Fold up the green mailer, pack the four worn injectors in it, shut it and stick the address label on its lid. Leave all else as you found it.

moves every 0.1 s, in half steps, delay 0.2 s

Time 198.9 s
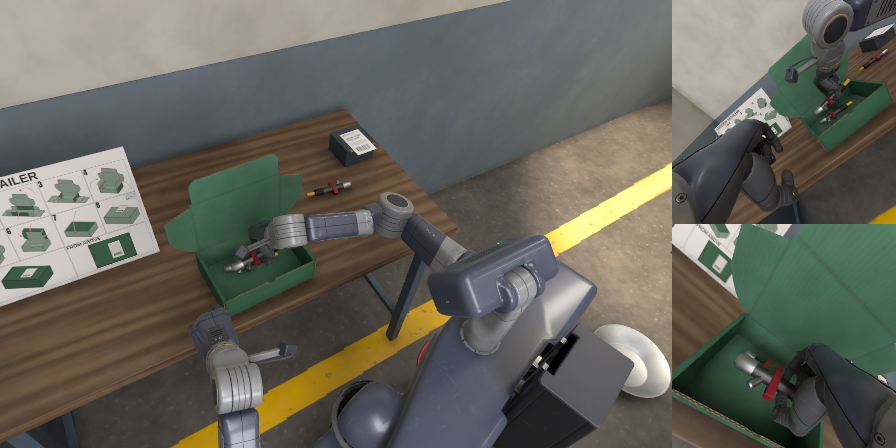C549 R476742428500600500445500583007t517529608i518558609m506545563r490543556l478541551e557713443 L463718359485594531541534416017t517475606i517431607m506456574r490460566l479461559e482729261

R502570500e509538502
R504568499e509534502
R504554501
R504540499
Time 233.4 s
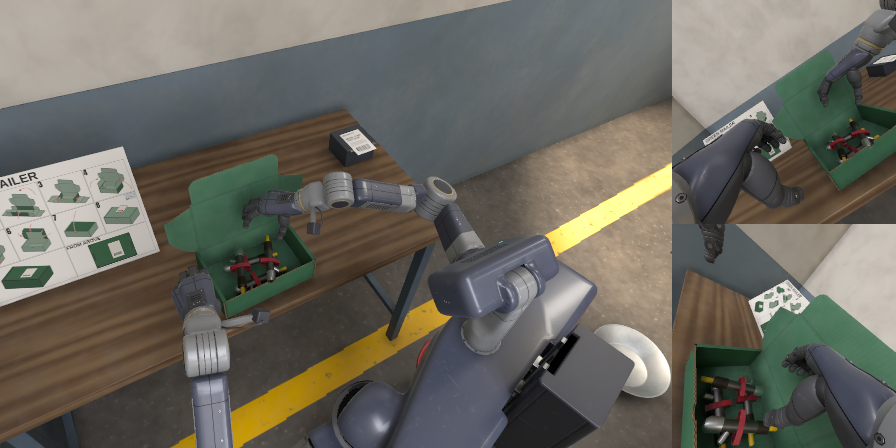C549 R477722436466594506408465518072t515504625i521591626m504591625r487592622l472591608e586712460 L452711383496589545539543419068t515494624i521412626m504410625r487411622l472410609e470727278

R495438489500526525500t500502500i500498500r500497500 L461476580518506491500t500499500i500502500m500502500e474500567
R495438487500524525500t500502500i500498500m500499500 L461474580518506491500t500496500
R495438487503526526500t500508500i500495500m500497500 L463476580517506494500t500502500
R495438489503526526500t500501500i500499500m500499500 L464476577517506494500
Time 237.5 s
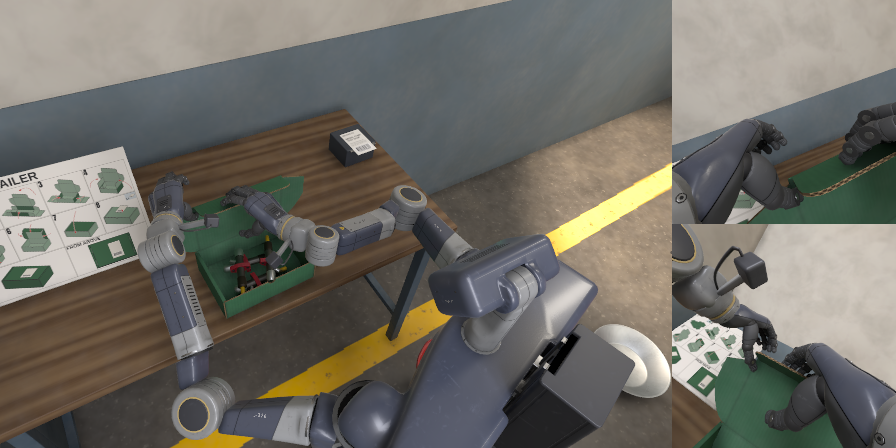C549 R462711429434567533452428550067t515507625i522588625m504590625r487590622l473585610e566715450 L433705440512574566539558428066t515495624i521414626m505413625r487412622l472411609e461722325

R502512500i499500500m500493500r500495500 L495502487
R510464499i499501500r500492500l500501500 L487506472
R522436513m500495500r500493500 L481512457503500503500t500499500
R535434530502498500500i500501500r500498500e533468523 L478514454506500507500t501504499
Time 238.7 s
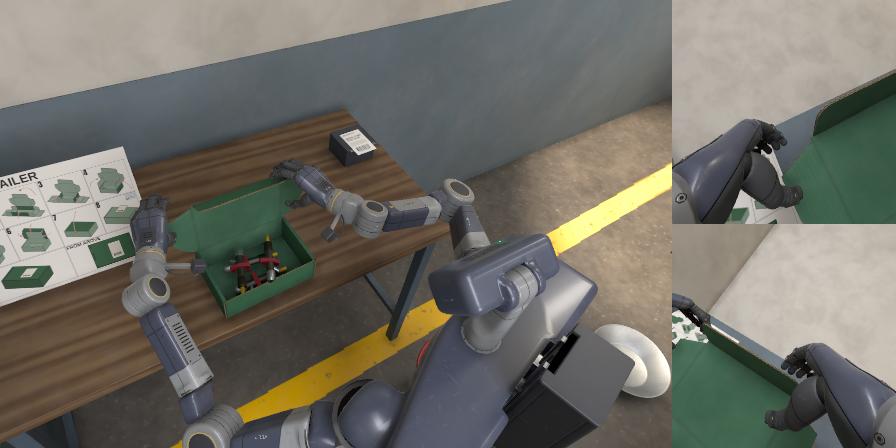C549 R491704455430558540454419536065t515507625i521586625m504587625r488587621l472589609e605718462 L422713428496561579523578441065t515493624i521414626m505413625r487413622l472411609e467741317

R534540576512498507500e571556480 L483514492515500519500
R532538574510500506500 L483510496515500519500
R524532576510500506500 L478506512512500513500
R512526579510498506500 L475504531507502511500
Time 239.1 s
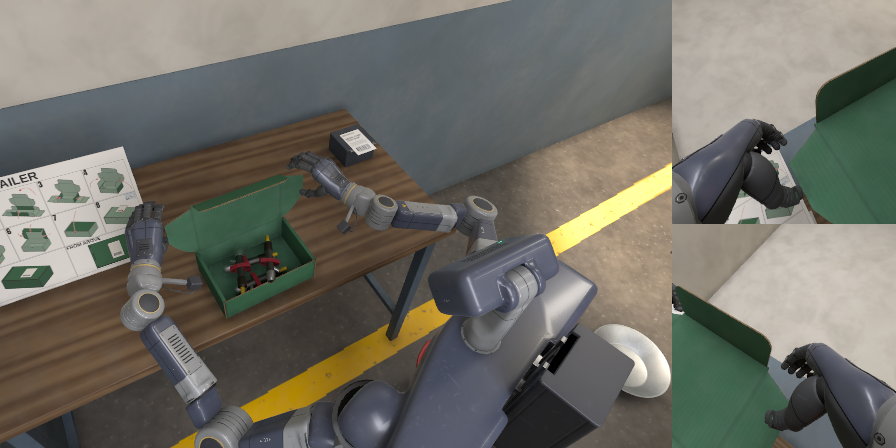C549 R498712472426551544458414529065t515507625i521586625m504587625r488587621l472589609e622730458 L418715427489550586512586451065t515493624i521414626m505413625r487413622l472411609e471748320

R487514571 L479502538
R469502556 L486498533
R476496527500500502500 L494496516
R493496506
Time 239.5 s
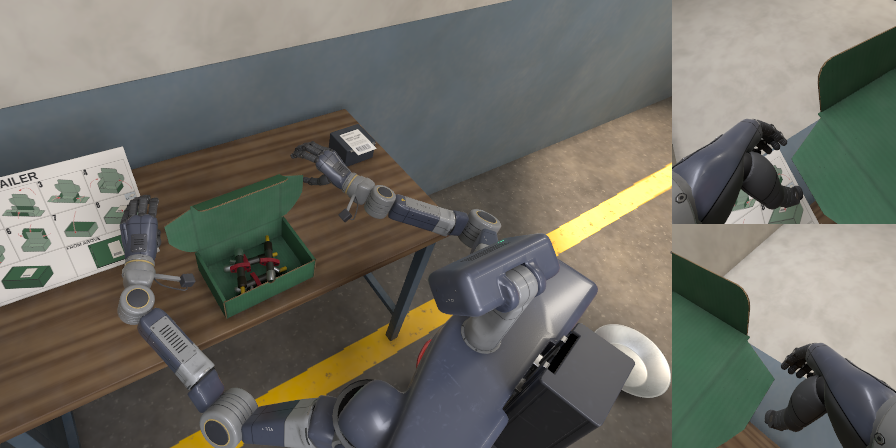C549 R496716488425548546459412525065t515507625i521586625m504587625r488587621l472589609e621736456 L413716434488547587507588453065t515493624i521414626m505413625r487413622l472411609e470744329

hold
hold
hold
hold
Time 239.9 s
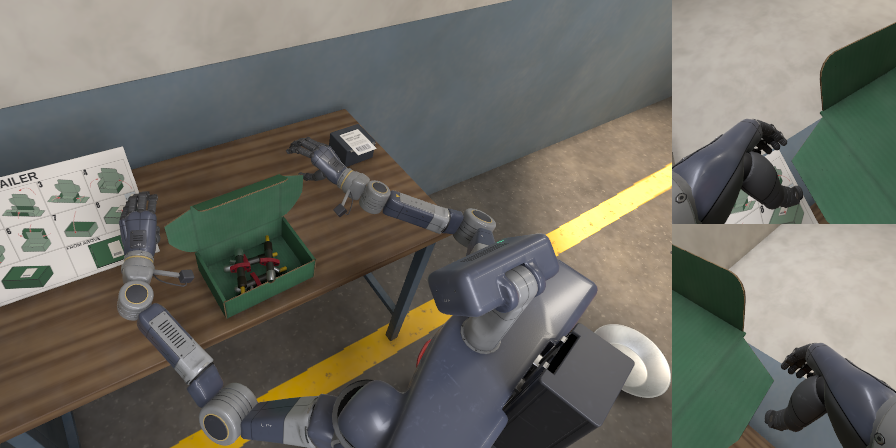C549 R495716489424547546460412525065t515507625i521586625m504587625r488587621l472589609e620736456 L413715435487547587507588453065t515493624i521414626m505413625r487413622l472411609e470744330

L500500498
R499498496 L500502498
L501500498
hold
L501498498
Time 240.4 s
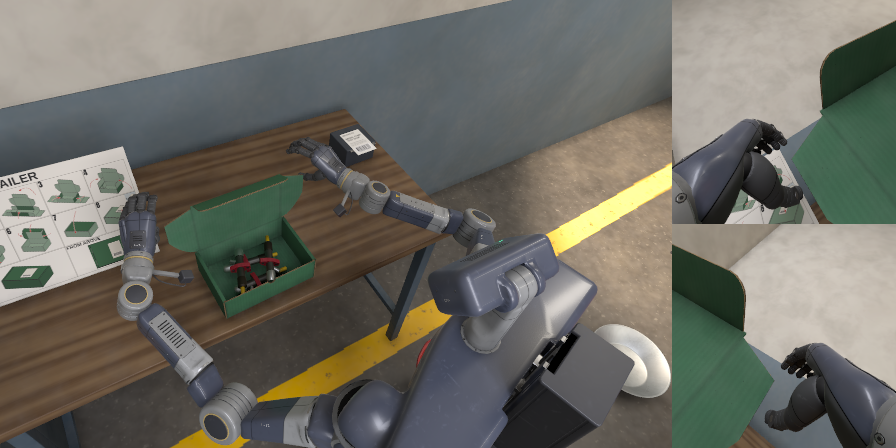C549 R494716489424547546460412525065t515507625i521586625m504587625r488587621l472589609e619736456 L412716435487547587507588453065t515493624i521414626m505413625r487413622l472411609e470744330

hold
R494498493t500491500i500509500m500509500r500509500l500508497e493492504 L507498504t500508500i500492499m499492500r500492500l500493497
R482496486500502500500t500485499i500516500m500515500r500512500l500510496e479494505 L519496516t500515500i500487500m499485500r500485500l500488495
R486496477r500511500l500510496 L526496512t500514500
R504498468r500508500l500506497 L526498489502502501500m500492500
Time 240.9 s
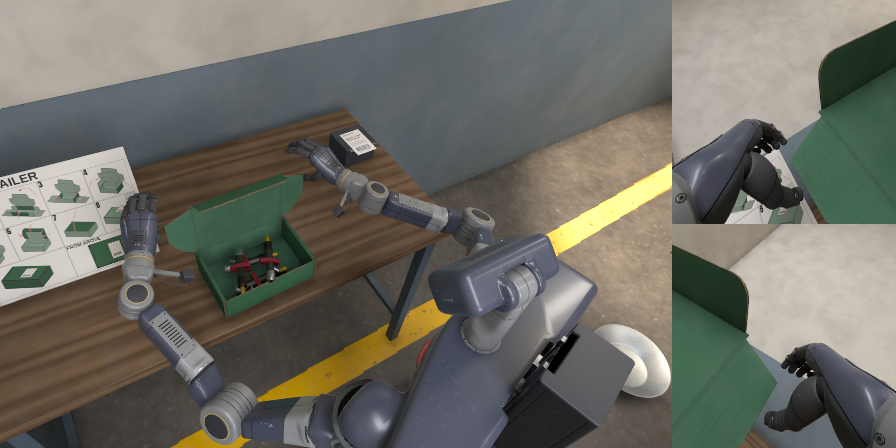C549 R492716488425547546460412525081t515499625i521595626m504595626r488594622l472595607e618735457 L414716436487547587507588453079t515500624i521406626m504406625r487405622l472405607e471744330

R518498464t500497500r500505500 L525500469i500496500l500498499e505522470
R523500463m500501500 L525500462500500500500
R521500462 L526498464t501501500
R517500463 L527500468
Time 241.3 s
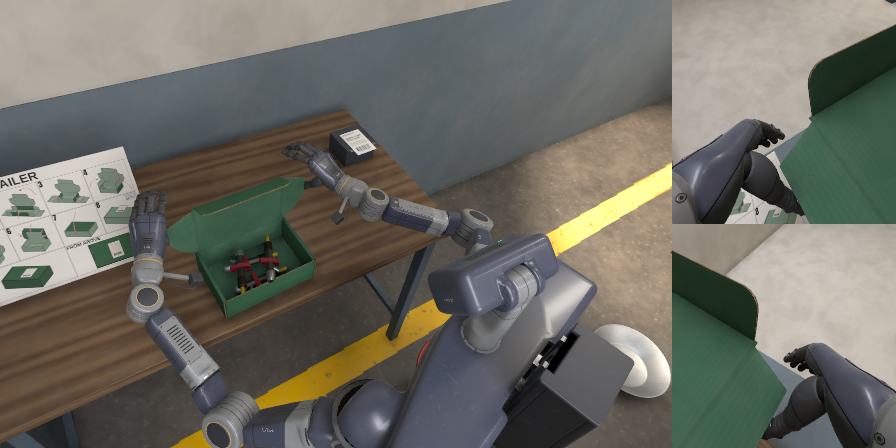C549 R495716481425547547460412525096t514491624i521602625m504602625r487603622l473600605e619737456 L419716432487547588506588454095t514508624i521398625m504398625r487398622l472399604e472749324

R515502461t502501500 L532500471
R510502458500500500500t504501501e501506498 L537500474t503500500
R503500456 L540500479500500498500
R495498456495502497500t506501501 L541498490497498497500t505499501
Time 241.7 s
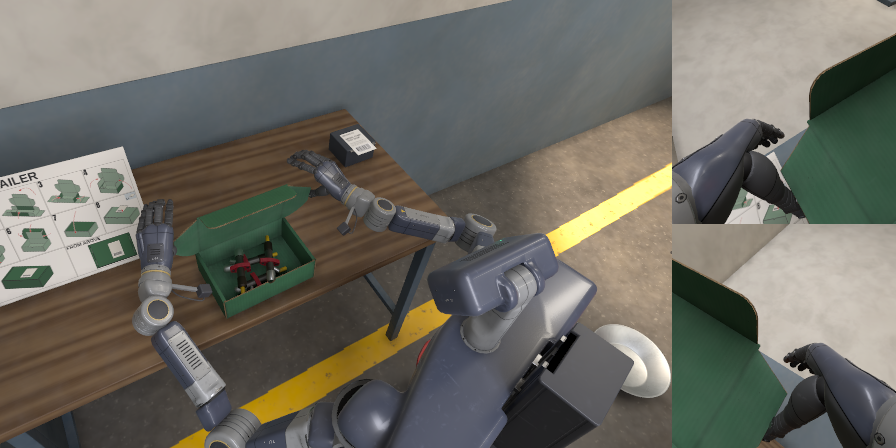C549 R498717473425547547460412525096t511491623i521602625m504602625r487603622l473600605e622740454 L425716426487547587506588454096t512510623i521397625m504398625r487398622l472399604e475754318

R488496470490506494500t507502501 L529496499490494494500t505499501
R487492491482512488500t507502501 L512494505482490488500t505498501
R488488503476516486500 L501490512476486486500e460442479
R487486507475516484500 L499486513473484484500
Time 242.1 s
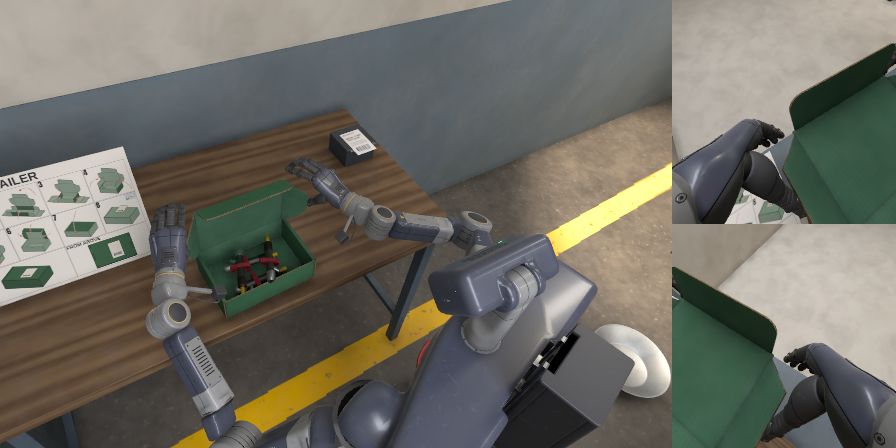C549 R496716468430554547457416533096t515491624i521602625m504602625r487603622l473600605e616735457 L431716425486554583513584448096t515509624i521397625m504398625r487398622l472399604e473753313

R486486508475512482500e454432520 L498484515473486484500
R484488508472506480500t504502500 L497486519473492484500
R480490511472500480500 L498492523471500485500
R478494512474494480500 L498494525469508485500
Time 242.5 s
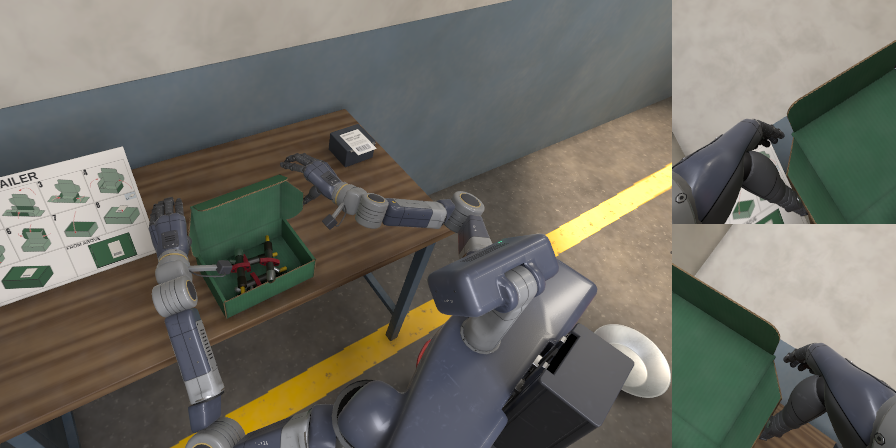C549 R493715470443571540450431552096t516491624i521602625m504602625r487603622l473600605e607722462 L430715428487571569527570434096t515509624i521397625m504398625r487398622l472399604e465738314

R479496507477486481500t502501500 L502494524471512485500
R480494503480480485500 L508494523476518488500t503499500
R481494497484476488500 L513494517483524492500
R482494488490470494500t502503501e498490500 L518494512490530494500
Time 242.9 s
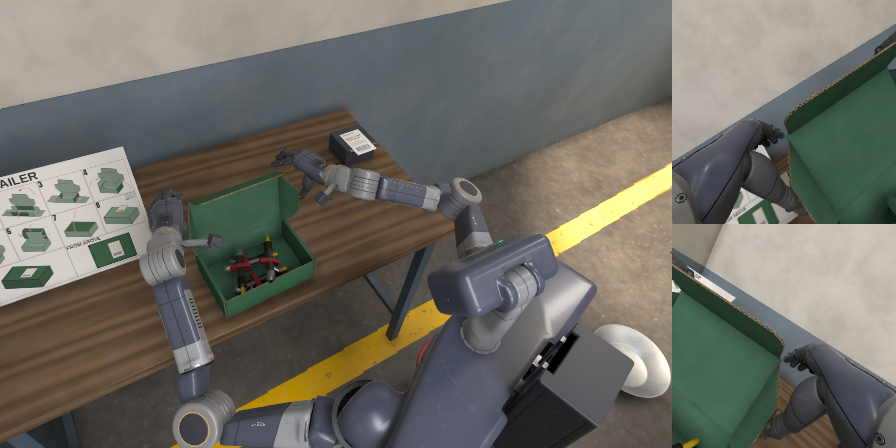C549 R489715471451585521435449557096t517492624i521602625m504602625r487603622l473600605e604713462 L430715433501585553526551418096t515508624i521398625m504398625r487398622l472399604e462725323

R486494485494470500500t502504501e500498500 L518494508497530495500
R491494488494474501500t502504501e500504500 L518494506499526496500
R494496491496482501500 L513494503499518496500
hold
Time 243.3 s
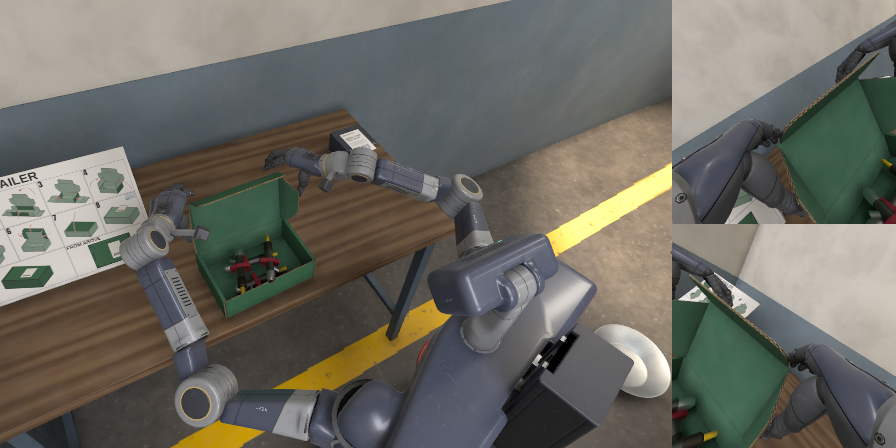C549 R485715469451587505423454544095t515493624i521602625m504602625r487603622l473600605e604712463 L434715436516587547509546412096t515509624i521398625m504398625r487398622l472399604e462720331

R501498496 L504498499500500500500t504497501
hold
Lt504496501
R500498494t501511502i500491500m500492500r500492500l500493503 L505500497t501488502i500509500m500508500r500507500l500506503
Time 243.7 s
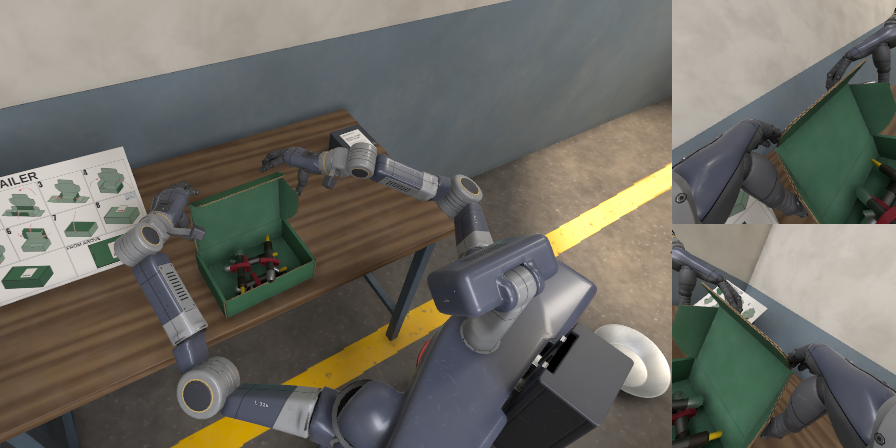C549 R485714468451587503421454541095t515493624i521602625m504602625r487603622l473600605e604712463 L435714436518587546506546411096t515509624i521398625m504398625r487398622l472399604e463719333

R499500488500498502500t501514501i500488500m500488500r500488500l500490504 L511500495502500500500t500485501i500512500m500512500r500511500l500509504
R498500484501496506500i500489500m500488500r500488500l500494503 L515500494504500501500i500511500m500512500r500511500l500510504
R498500484501498506500t502502500i500502500m500501500r500495500 L517500496506500500500t502497500i500498500m501500500r500506500l500504502
R500502485501500506500t502510501i500496501m500498500r500495500l499500500 L515500496506500500500t503489501i500505501m500503500r500505500l500504501
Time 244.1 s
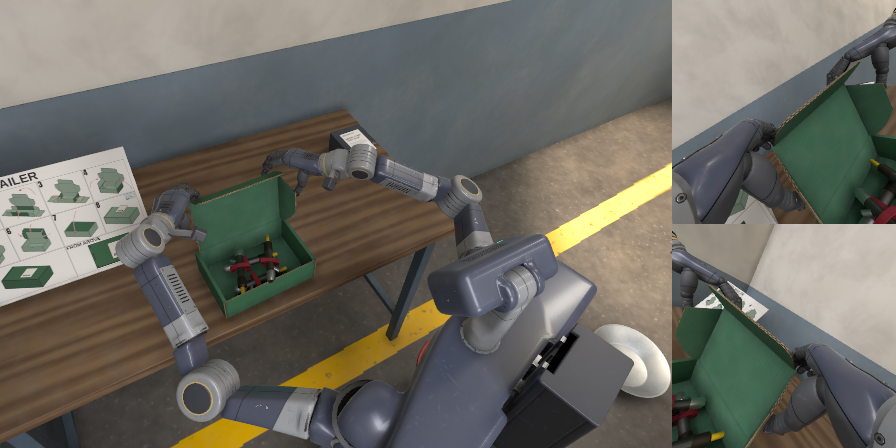C549 R484714466449586503421452539074t513502625i521591625m504592625r488592622l473589609e604714462 L436715435518586547505547412075t513499624i521409625m504409625r487408622l472407608e463721331

R502502483504500507500t503526499i500487500m500494499r500497500 L515500494508500500500t504472499i500514500m500507499e500516485
R506504482504500509500t505542494i500477499m500487499 L516502490510500499500t504457494i500524499m500513499
R510508477505500511500t505538493i500480499r500499500 L518508483510500499500t504462493i500519498m500510499r500503500l500502500
R517514471505500511500t504529491i500479496m500485498r500496500l499498499 L519512477513500501500t504472491i500519496m500515498r500506500l500505500
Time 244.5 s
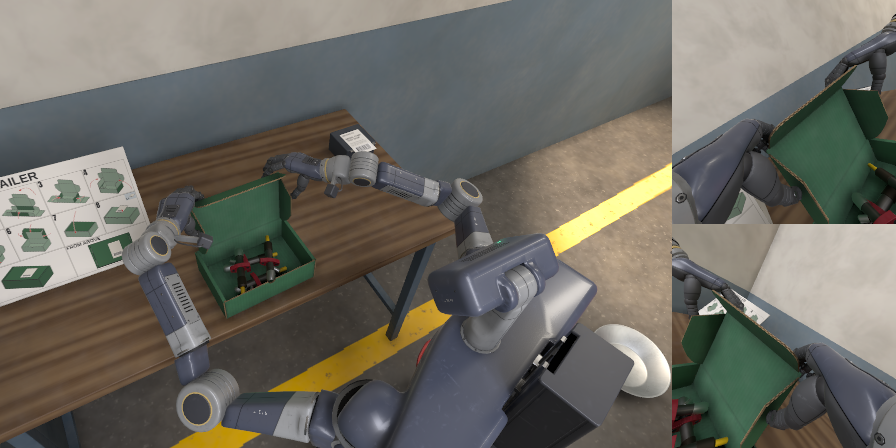C549 R485715463444583505424447538050t513519625i521583626m504586625r488588622l473587610e605717462 L439715434517583552505552415048t514480625i521419626m504416625r487412622l472411609e463725327

R523520467507500511500t501511496i500484497m500486499r500487500l499490499 L521516470515500500500t502489497i500514497m500513499r500514500l500513500
R525526462506500509500t499498500i500489498r500482500l500484499 L525520462513500501500t500501501i500508499r500518500l500517500
R527530460504500507500t498492503i500493500m500496501r500484500l500487499e522544488 L526526458511500501500t498506502i500504500m500504501r500515500l500515500
R525536462t497490503i501496500m500501501r500491500 L525534461t498506502r500510499l500510500
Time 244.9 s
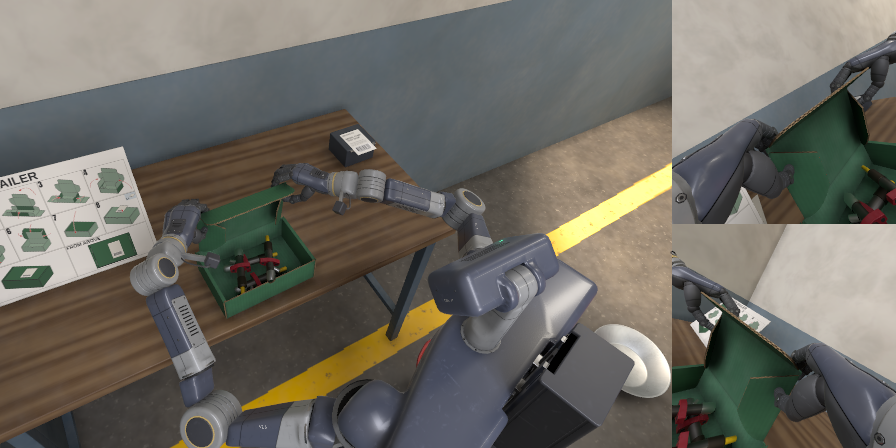C549 R489718457438578508429439535019t516537620i520572624m504569624r488576622l472577609e610726461 L444718428517578560505560420018t516464621i521431624m504431624r487425622l472424609e465736320

R521542468499500496500t499494502m500500501r500495500l500495500 L523542467498500499500t498505501i500502500
R518548473496500491500r500497500 L520548472489500499500t500503501i500501500r500503500
R514552476492500484500t501499500i500498500 L519552477481502499500t500502501e502508477
R510550481491500480500i500499500l500499500 L516552483477502500500t501502501i500500501m500499501e497496482
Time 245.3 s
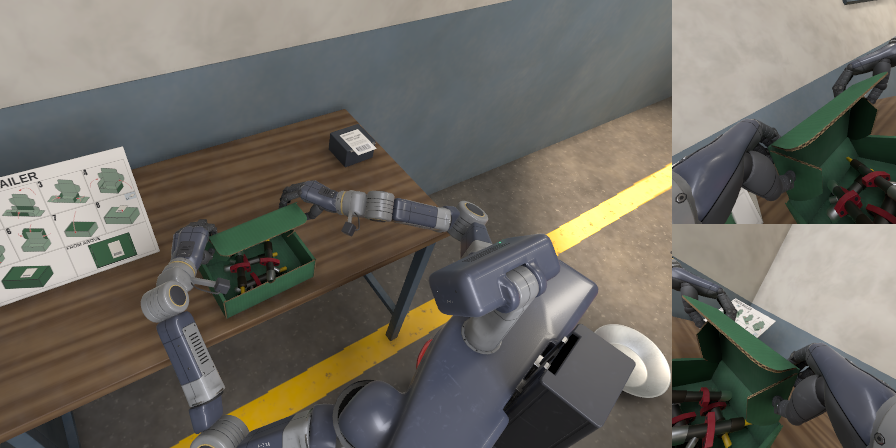C549 R494727449438578508428440536028t513527623i521570625m504569625r488566622l473568609e614733458 L449726420517578560506560420026t513473623i521432625m504432624r487435621l472433609e469746313

R505548488491500480500t502499500m500501500 L510550489477500500500
R504536493492500484500 L507538494481500499500
R503518497e499488504 Lt502500500i500501500
Rt502501500e501490504
